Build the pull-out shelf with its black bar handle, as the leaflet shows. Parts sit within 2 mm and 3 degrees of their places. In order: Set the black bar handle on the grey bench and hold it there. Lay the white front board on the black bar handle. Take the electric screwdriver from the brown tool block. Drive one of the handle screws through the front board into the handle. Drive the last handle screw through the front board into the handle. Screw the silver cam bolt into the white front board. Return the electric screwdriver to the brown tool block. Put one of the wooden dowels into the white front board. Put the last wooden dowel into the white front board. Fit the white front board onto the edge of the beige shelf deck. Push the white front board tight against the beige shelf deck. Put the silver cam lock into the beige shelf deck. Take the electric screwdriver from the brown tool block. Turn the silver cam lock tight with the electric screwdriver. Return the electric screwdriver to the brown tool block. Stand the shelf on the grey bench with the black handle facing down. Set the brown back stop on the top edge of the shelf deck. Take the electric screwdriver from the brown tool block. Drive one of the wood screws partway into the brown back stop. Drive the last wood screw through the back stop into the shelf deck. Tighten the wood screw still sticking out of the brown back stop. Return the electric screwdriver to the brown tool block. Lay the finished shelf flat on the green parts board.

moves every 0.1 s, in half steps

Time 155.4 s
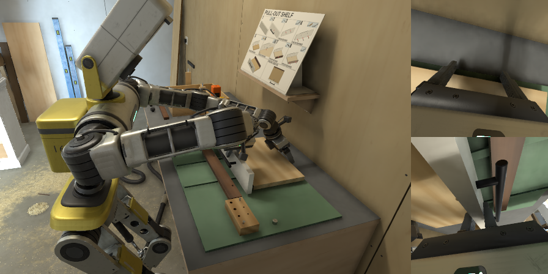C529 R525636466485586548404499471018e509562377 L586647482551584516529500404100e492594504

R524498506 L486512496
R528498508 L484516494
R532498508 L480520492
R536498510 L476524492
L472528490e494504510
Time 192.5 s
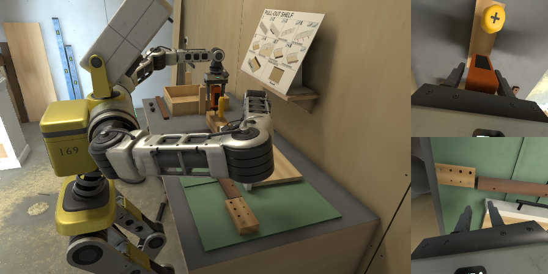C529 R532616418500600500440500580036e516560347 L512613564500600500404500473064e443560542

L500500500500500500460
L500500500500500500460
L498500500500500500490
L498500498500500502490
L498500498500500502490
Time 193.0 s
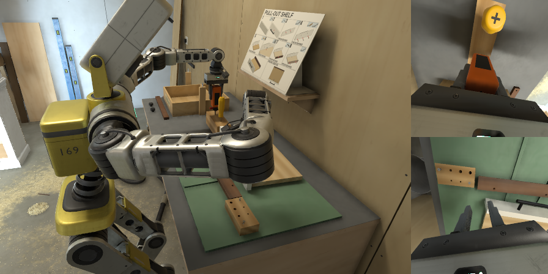C529 R532616418500600500440500580036e516560347 L512613564501600500404501473042e443560542

hold
L498500500
hold
hold
hold
L498470500
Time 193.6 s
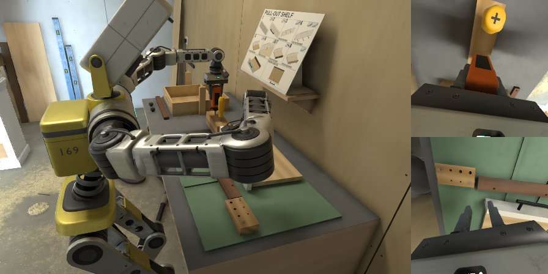C529 R532616418500600500440500580036e516560347 L512613564501600500404501473042e443560542

L498440500
L500412498
L500398496
L498388488
L496384476e514448470
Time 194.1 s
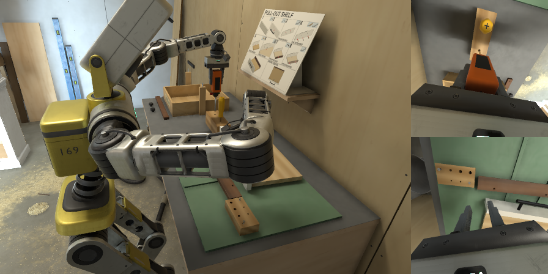C529 R532616418500600500440500580036e516560347 L512590563500600500404500473042e446552538

L496380464500502500500e514446464
L497382452500506500500e516448460
L501404428500512500500e508454468
L505430404500520500500e498462476
L511460386500528500500e494474484
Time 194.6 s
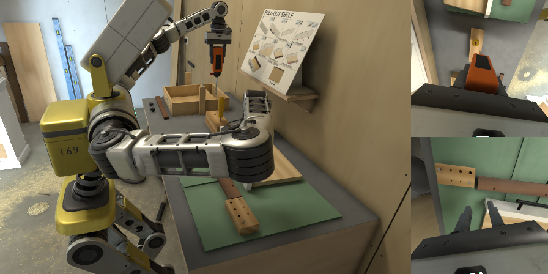C529 R532616418500600500440500580036e516560347 L511565549500600500402500480042e448539530

L515484378500532500500e494476484
L521496374500534500500e506476478
L525500374498534500500e520482470
L533500376498534500500e536488460
L539500380500534500500e545490449
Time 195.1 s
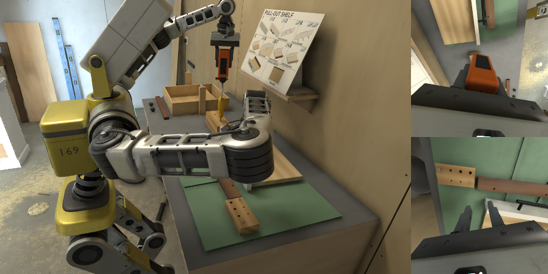C529 R532616418500600500440500580036e516561347 L518561512500600500401500514042e452533522

L545502381500534500500e553494439
L549510383498532500500e557500431
L549534393498528500500e553510439
L545560407500524500500e547522453
L537588432500516500500e538532476
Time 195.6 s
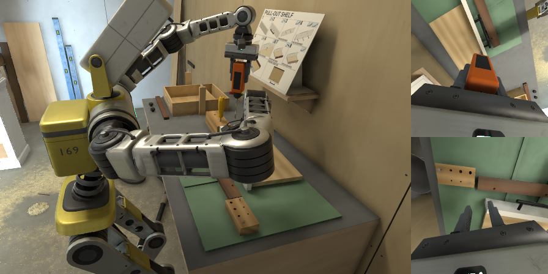C529 R532616418500600500440500580036e516560347 L530569481499600500409499542042e466535506

R500500500 L529606454500508498500e528540498
L522612474e522544512
L516606484498500500500
L510582488
L508554492
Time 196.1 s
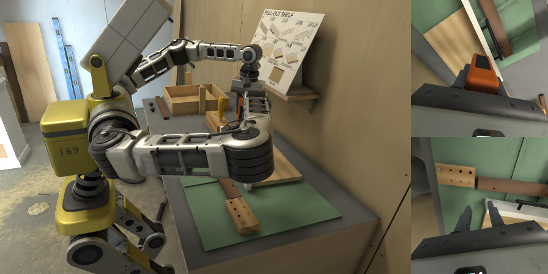C529 R532616418500600500440500580036e516560347 L536597473499600500411500545042e473547507

L504524496
L500506500
hold
hold
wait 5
L500496498
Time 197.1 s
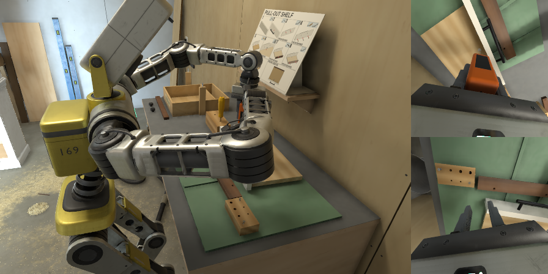C529 R532616418500600500440500580036e516560347 L537600473500600500411500545042e474548507

hold
hold
hold
L500510502
L502522504
